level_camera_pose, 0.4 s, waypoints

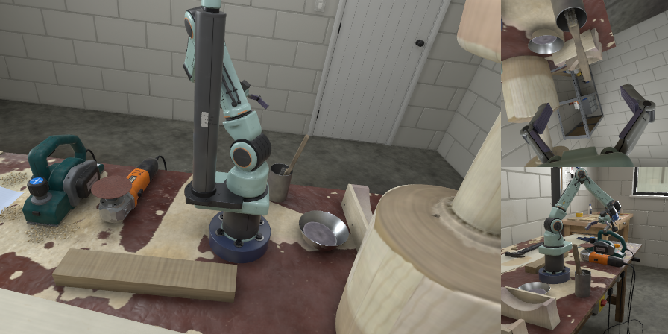R 80 356 860, 83 51 -24, 30 -3 95, 92. Camera 643, 6 54 84, 99 -11 0
R520589465583551476530497595092

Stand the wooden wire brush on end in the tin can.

done
